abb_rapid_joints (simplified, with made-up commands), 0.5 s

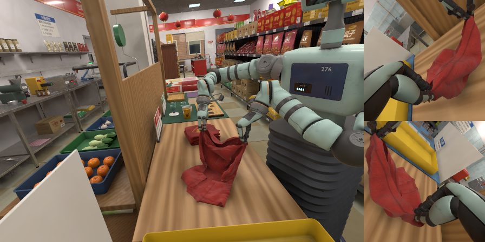R joints 41 76 -39 119 89 -62 28, 453 -240 992, 2 1 -100, 76 65 2, 0, tips 11 31 105, 18 38 104, 4 40 105. L joints 62 13 -60 114 81 -146 139, 389 -60 993, 2 1 -100, -100 8 -2, 0, tips 12 -32 105, 17 -41 105, 2 -38 106. Torso joints 297. Base. Camera 840 373 1333, -39 -84 -37, -89 45 -10
T_ROB_R: MoveAbsJ [40.9,75.7,-39.5,119.4,89.3,-61.8,28.1], v10, fine, tool0;
T_ROB_R: g_MoveTo 0.0;
T_ROB_R: Set_thumb [11.5,31.4,105.0];
T_ROB_R: Set_index [18.4,37.8,104.0];
T_ROB_R: Set_middle [3.9,40.4,105.2];
T_ROB_L: MoveAbsJ [62.4,12.8,-59.9,114.1,81.0,-146.2,138.7], v10, fine, tool0;
T_ROB_L: g_MoveTo 0.0;
T_ROB_L: Set_thumb [11.9,-31.8,105.1];
T_ROB_L: Set_index [17.1,-41.3,105.2];
T_ROB_L: Set_middle [2.2,-37.9,105.5];
Set_torso [296.5];
Set_base [0.0,0.0,0.0];

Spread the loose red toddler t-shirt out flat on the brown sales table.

T_ROB_R: MoveAbsJ [31.7,81.7,-36.4,126.4,83.7,-54.3,28.1], v100, fine, tool0;
T_ROB_R: Set_thumb [14.5,53.6,95.6];
T_ROB_R: Set_index [16.0,26.2,97.4];
T_ROB_R: Set_middle [4.2,34.1,101.8];
T_ROB_L: MoveAbsJ [70.0,13.1,-70.9,116.6,86.0,-145.2,152.8], v100, fine, tool0;
T_ROB_L: Set_thumb [15.1,-53.7,96.2];
T_ROB_L: Set_index [16.2,-28.0,99.2];
T_ROB_L: Set_middle [4.0,-31.4,101.8];
Set_base [0.0,0.2,0.0];
